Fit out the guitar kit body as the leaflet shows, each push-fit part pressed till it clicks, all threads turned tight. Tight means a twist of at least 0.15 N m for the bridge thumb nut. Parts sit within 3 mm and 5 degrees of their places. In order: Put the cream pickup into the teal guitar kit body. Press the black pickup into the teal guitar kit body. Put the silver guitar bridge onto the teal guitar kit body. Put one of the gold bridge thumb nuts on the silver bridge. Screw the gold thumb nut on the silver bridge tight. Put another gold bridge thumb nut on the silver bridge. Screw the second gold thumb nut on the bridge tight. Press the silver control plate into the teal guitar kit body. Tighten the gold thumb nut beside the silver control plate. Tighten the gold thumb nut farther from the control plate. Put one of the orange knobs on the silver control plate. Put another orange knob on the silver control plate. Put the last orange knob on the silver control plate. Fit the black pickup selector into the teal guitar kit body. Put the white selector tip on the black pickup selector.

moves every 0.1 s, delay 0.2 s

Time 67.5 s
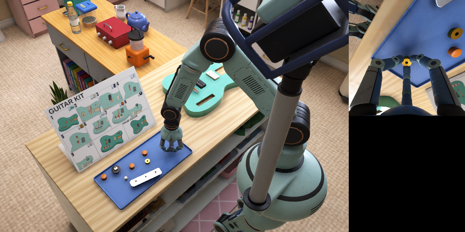C548 R503762444500600500415500553016t500484646i513508646m485508646e538622436

R507475537500476500500
R509489549500468500500
R509496554500464499500
R509497553501464499500
R510498553501463500500
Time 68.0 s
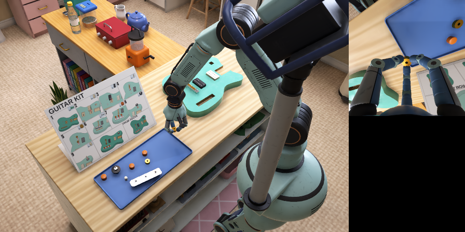C548 R506749462499600499401500514016t500484646i513508646m485508646e550614440

R510498554501463500500
R510498554501464500500
R509497554501464500500
R510497554501464500500
R510498554501463500500
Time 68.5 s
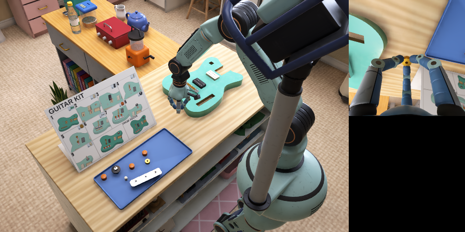C548 R511747491500600499414499449016t500484646i513508646m485508646e554618454

R510498553502463500500
R510497553502464500500
R509497553501464500500
R510498554501463499500t500509496i489494495m509494496
R510500554501463499500
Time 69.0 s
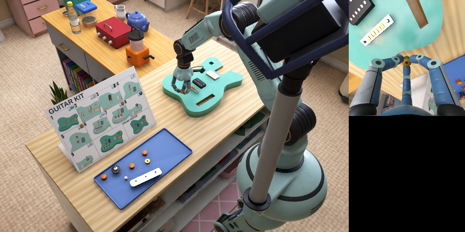C548 R516745520500600499466499406016t500484646i513508646m485508646e557625468

R509502551501466500500
R507508536501476500500i490493495m511494495
R504514519501486500500
R501512508
R499507502
